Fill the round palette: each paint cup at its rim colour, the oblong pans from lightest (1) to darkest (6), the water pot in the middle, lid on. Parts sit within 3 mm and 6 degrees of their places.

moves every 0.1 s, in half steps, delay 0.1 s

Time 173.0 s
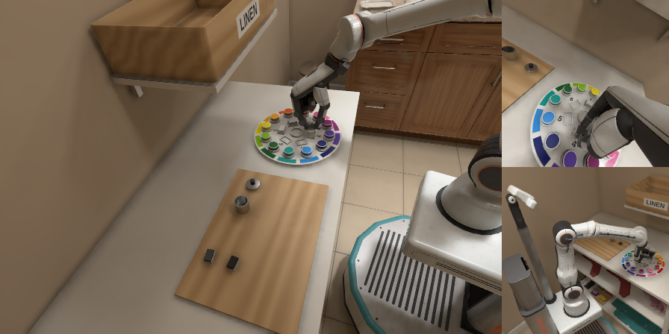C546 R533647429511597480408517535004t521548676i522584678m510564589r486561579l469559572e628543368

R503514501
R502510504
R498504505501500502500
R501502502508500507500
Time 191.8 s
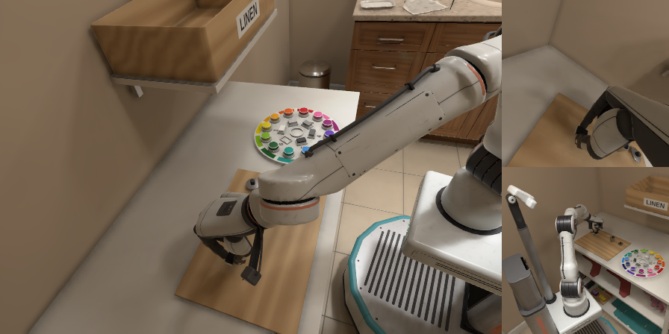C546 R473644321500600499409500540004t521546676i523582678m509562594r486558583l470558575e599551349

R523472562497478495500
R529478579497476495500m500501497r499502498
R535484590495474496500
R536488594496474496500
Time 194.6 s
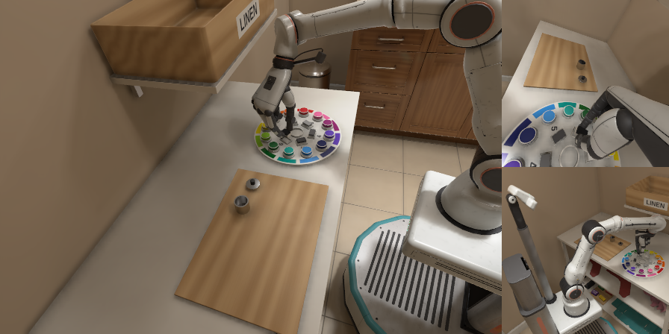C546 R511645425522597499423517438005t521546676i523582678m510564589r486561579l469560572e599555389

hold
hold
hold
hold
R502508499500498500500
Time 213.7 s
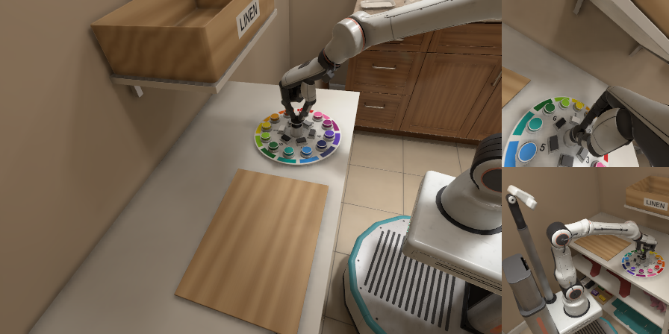C546 R522637434499600499415499553000t522551676i523580678m509565589r485561580l469559573e633543363

hold
hold
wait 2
R500506500
R499512498
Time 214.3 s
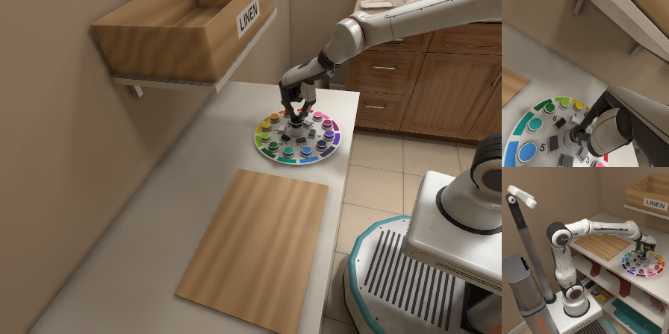C546 R522638434499600499415499553000t522551676i523580678m509565589r485561580l469559573e633543363

R499514498
R502512499
R503510501
R501508502
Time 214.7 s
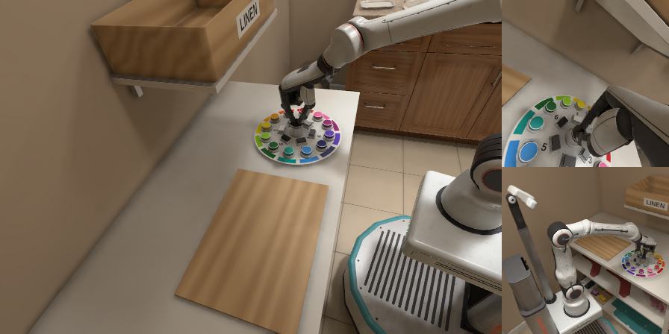C546 R521641433499600499415500553000t522551676i523580678m509565589r485561580l469559573e632543363

R500504500
hold
hold
hold
R502500499t500504499i501496499
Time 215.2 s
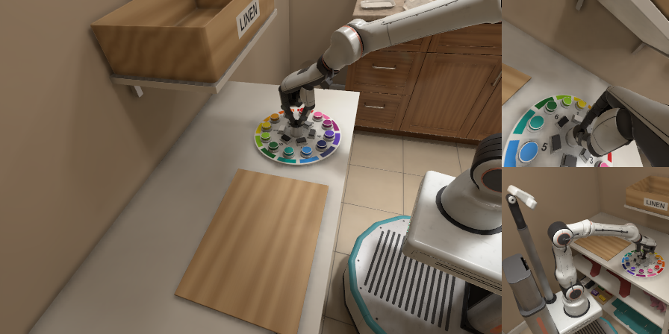C546 R521642433499600499415499553000t522551676i523580678m509565589r485561580l469559573e632543364

Rt499500500i500499500
Rt500499500i500501500
Rt500498500i499502500
R503492501t501498500i500502500
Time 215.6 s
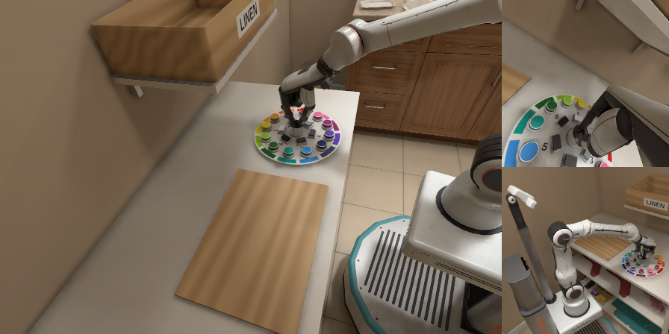C546 R521642433499600499415499553003t521548677i523582679m509565589r485561580l469559573e632543364

R503482501t501498500i500503500
R503470501t500492500i499509500m500497504r500499502l501498503
R503460501t500487500i499514500m500499505r500497509l500498504
R513446503t500484500i499517500m499499510r500499507l501497508
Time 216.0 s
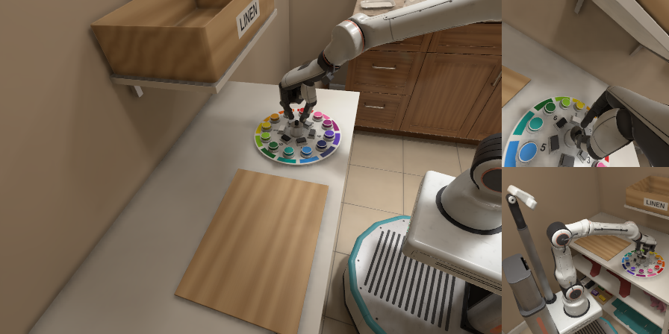C546 R522636433499600499415499553015t521540677i522591678m510562593r486559583l469558575e633543362

R526434507t500483500i499518500m499500507r500499504
R538430512t500483500i500517500r500500503l500500504
R548430516t500485500i500515500m500500503r500500503l501500503
R554434518t500492500m500499506r500500503
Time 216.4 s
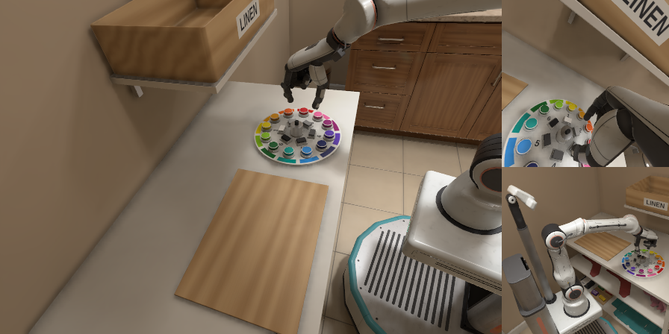C546 R529622436498600499415499553047t521519677i522613679m509562600r486558590l469556582e639543357

R556438518r500500503l501500502
R549452518t500499500m500500503l500500502
R538464512r500499502
R522482507
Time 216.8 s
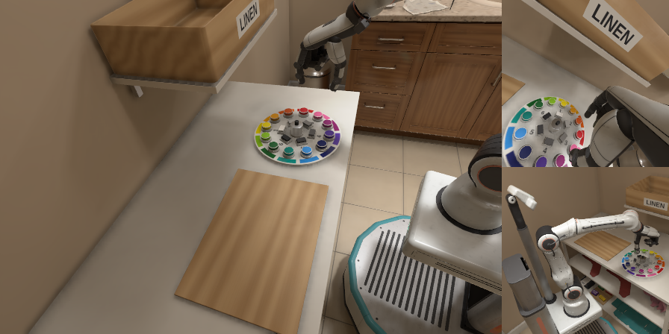C546 R539611439498600499415499553052t521516677i522617679m509562606r486558593l469556585e643544352

hold
R501500502
hold
hold
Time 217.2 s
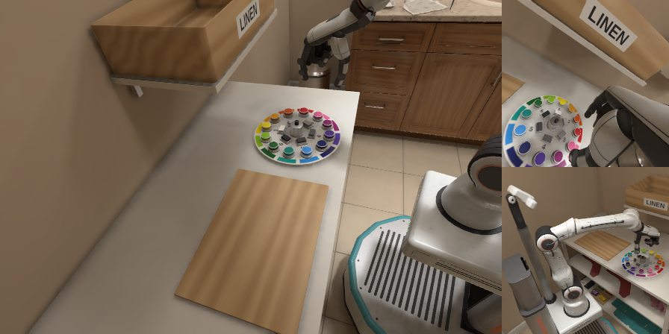C546 R540610440499600499415499553053t521515677i522617679m509562606r486557593l469556585e643544352

hold
hold
hold
hold
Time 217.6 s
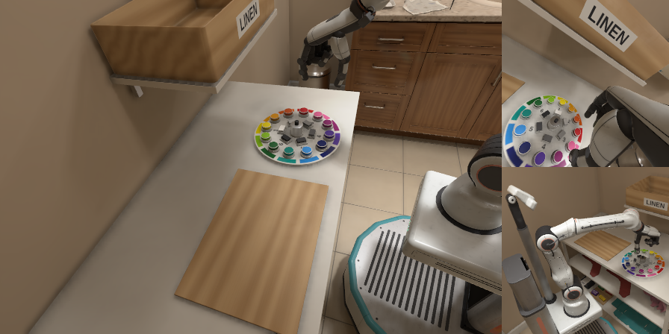C546 R540610440499600499415499553053t521515677i522617679m509562606r486557593l469556585e643544352

hold
hold
hold
hold
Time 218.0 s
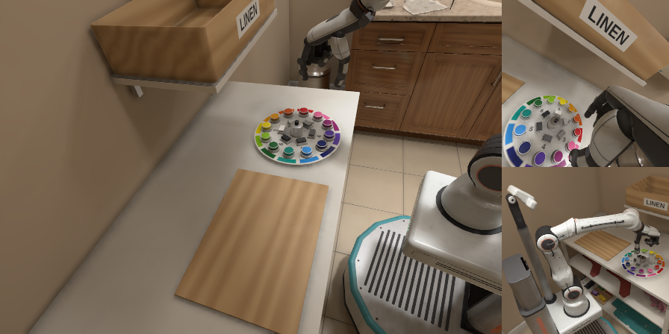C546 R540610440499600499415499553053t521515677i522617679m509562606r486557593l469556585e643544352

done
